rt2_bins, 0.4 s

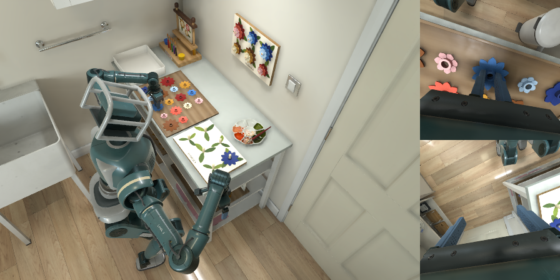R 330 -338 182, 0 1 -100, -1 100 1, 110. L 291 478 25, -1 0 -100, -24 97 0, 20. Base. Camera 57 -840 1335, 26 57 -78, 92 -39 2

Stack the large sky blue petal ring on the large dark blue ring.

0 128 128 128 128 128 128 0 131 123 169 128 128 128 218 128 128 128
